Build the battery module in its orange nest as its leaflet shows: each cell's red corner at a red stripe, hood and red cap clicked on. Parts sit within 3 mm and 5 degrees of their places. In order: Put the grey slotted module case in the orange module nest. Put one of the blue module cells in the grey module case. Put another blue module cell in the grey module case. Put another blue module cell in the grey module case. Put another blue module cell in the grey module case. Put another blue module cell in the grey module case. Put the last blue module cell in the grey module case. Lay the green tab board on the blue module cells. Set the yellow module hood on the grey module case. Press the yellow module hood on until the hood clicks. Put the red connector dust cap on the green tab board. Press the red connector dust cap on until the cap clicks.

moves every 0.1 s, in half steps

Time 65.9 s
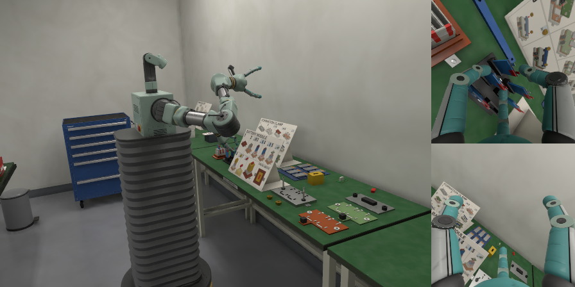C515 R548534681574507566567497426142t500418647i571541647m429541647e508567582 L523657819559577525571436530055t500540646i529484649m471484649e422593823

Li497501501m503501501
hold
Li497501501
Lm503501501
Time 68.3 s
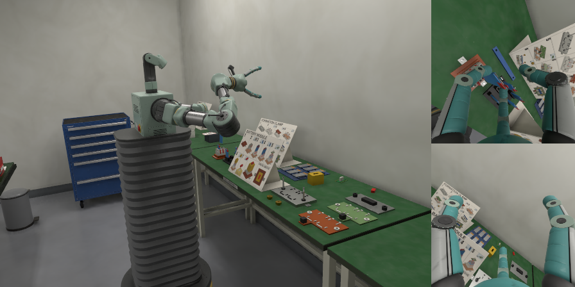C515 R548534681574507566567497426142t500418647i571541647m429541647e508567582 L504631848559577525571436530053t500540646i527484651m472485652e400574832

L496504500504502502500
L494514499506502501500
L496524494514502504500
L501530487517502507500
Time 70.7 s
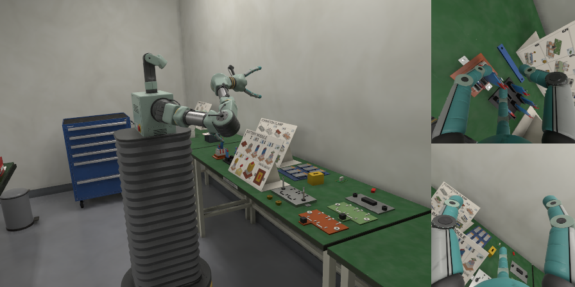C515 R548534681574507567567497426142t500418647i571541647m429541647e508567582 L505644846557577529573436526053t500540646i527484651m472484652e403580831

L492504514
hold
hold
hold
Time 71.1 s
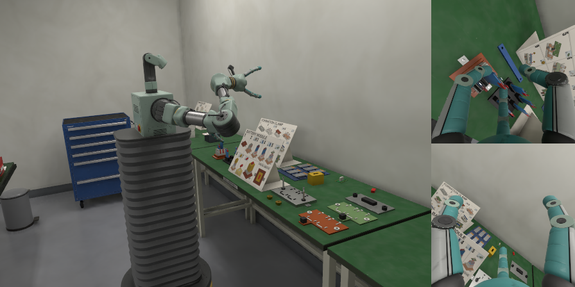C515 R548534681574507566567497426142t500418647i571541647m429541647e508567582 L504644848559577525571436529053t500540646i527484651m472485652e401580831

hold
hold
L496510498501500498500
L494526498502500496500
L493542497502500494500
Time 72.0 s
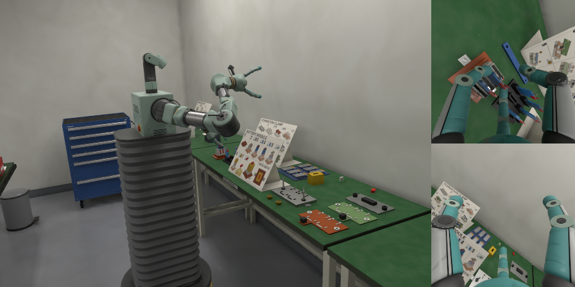C515 R548534681574507567567497426142t500418647i571541647m429541647e508567582 L503654848563573526568432528053t500540646i527484651m472485652e400585829

hold
hold
hold
hold
L498498499i504497500m496497500
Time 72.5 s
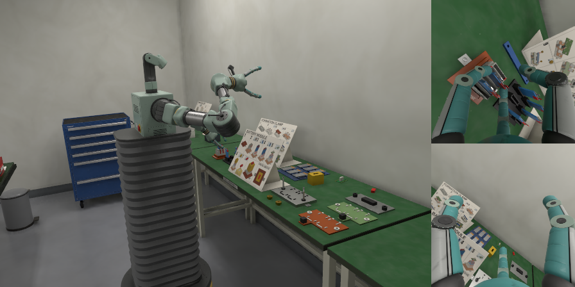C515 R548534681574507566567497426142t500418647i571541647m429541647e508567582 L503656847563573527567431527053t500540646i527484651m472485652e400586829

hold
Li504497500m495497500
Li503499499m497499499
Li503499499m498499499
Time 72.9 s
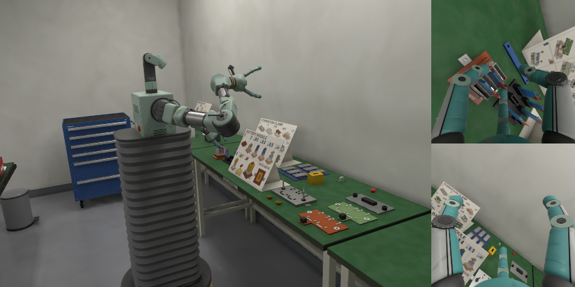C515 R548534681574507566567497426142t500418647i571541647m429541647e508567582 L503656847563573527567431527059t500540646i531481652m468482652e400586829

Li503499499m498498499
Li503499499m498498499
Li503499499m498498499
Lm498499499
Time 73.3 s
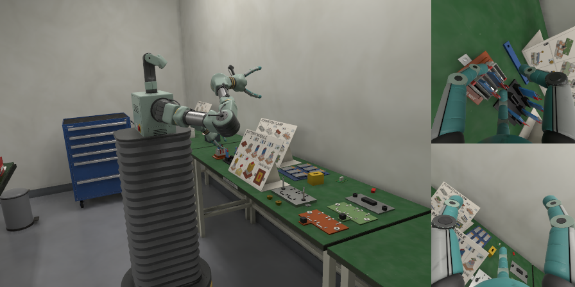C515 R548534681574507566567497426142t500418647i571541647m429541647e508567582 L503656847563573527567431527064t500540646i535480650m466480650e400586829

Li503499499m498499499
Lm498499499
Li502499499m498499499
hold
Li500500499m500500499
L498488499i497501498m503501498
L498472499
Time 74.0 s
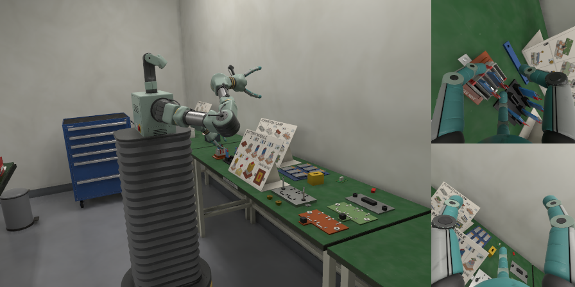C515 R548534681574507566567497426142t500418647i571541647m429541647e508567582 L503656847563573527567431527066t500540646i536479648m464479648e400586829

L502450494
L505432487
L517424466
L532426440
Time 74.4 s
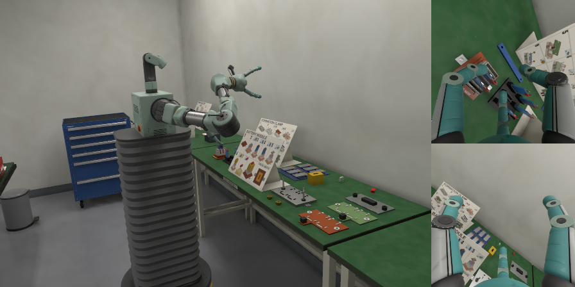C515 R548534681574507566567497426142t500418647i571541647m429541647e508567582 L504647846563572527567431527063t500540646i534480647m466480647e399582830

L547438414
L558452399499498502500e566502493
L561468391
L563482388499498502500
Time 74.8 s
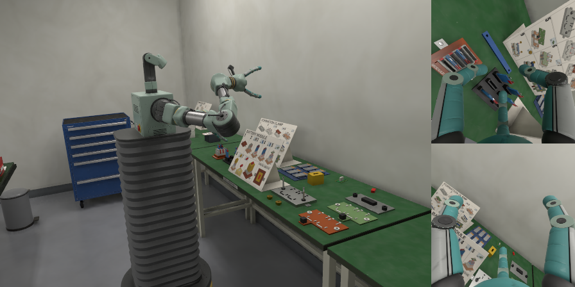C515 R548534681574507566567497426142t500418647i571541647m429541647e508567582 L513638831563573527567432528063t500540646i534480647m466480647e408582830

L563498388498498504500
L563510388498498504500
L560518395498500506500
L552524407498500506500
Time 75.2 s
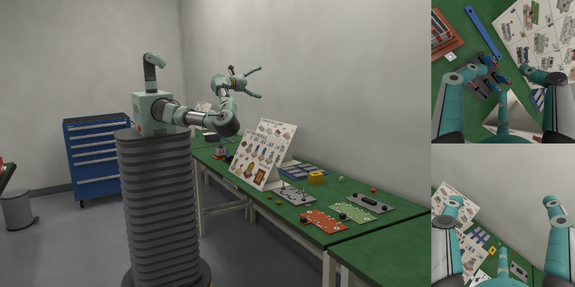C515 R548534681574507566567497426142t500418647i571541647m429541647e508567582 L523640813561575527569433529063t500540646i534480647m466480647e423587825

L544524427498500506500
L532520444498498506500
L520514463
L509506480
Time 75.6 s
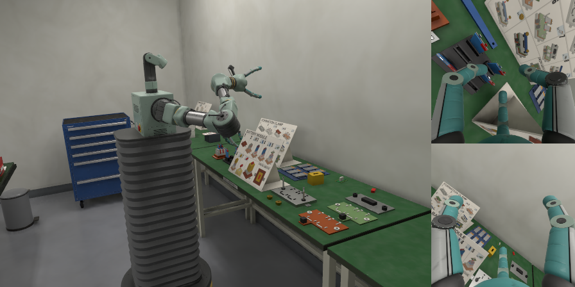C515 R548534681574507566567497426142t500418647i571541647m429541647e508567582 L530643802558577526571436530063t500540646i534480647m466480647e433590819

hold
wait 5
L497498501
hold
hold
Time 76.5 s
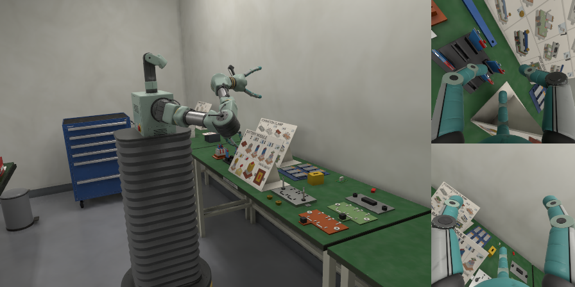C515 R548534681574507566567497426142t500418647i571541647m429541647e508567582 L530644801558577526571436530063t500540646i534480647m466480647e434591819

L505508504m499500500
L513520505
L522534509
L529542514
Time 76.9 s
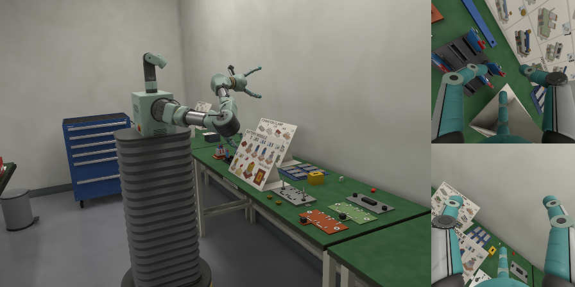C515 R548534681574507566567497426142t500418647i571541647m429541647e508567582 L533648803558577526571436531064t500540646i534480647m466480647e435592818

L532544516498500499500
L532542516
L527536514
L520528509
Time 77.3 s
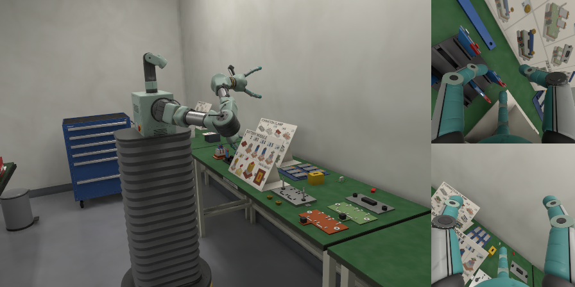C515 R548534681574507566567497426142t500418647i571541647m429541647e508567582 L538655805558577525571437531064t500540646i534480647m466480647e439595814

L511516505
hold
L499500502
hold
hold
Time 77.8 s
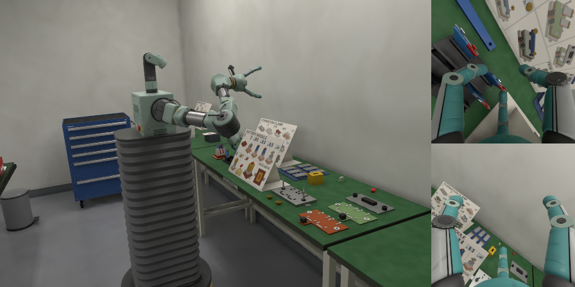C515 R548534681574507567567497426142t500418647i571541647m429541647e508567582 L540657805558577525571436531064t500540646i534480647m466480647e440596813

Li498502501m502502501
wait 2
Li498501501m503501501
Li497501501
Lm503501501
Li498501501
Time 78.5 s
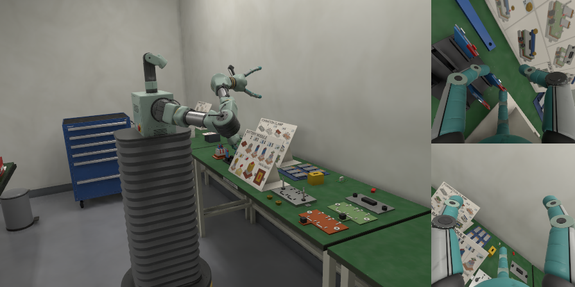C515 R548534681574507566567497426142t500418647i571541647m429541647e508567582 L540657805558577525571436531057t500540646i530482649m470482649e440596813

Li498502501m502502501
Li498502501m502502501
Li498501501m502501501
Li497501501m503501501
Li497501501m503501501
hold
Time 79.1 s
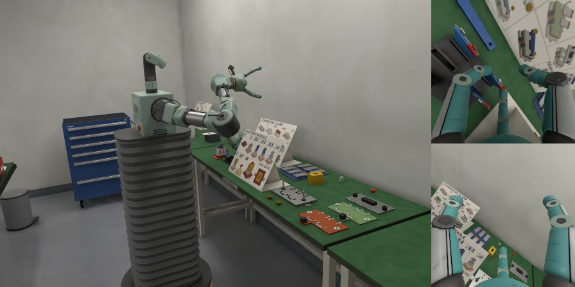C515 R548534681574507567567497426142t500418647i571541647m429541647e508567582 L540657806558577525571436531053t500540646i528484651m472484650e440596813

hold
L498480499i497501500m503501500
L498462499
L497442501
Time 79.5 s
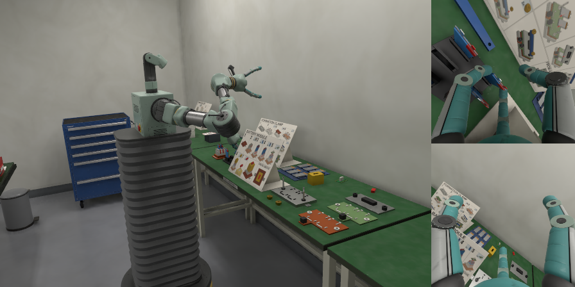C515 R548534681574507567567497426142t500418647i571541647m429541647e508567582 L540655805558577525571436531053t500540646i527485651m472485651e440595814

L498430504m503500500
L506424516
L516426535
L528436566500502500500
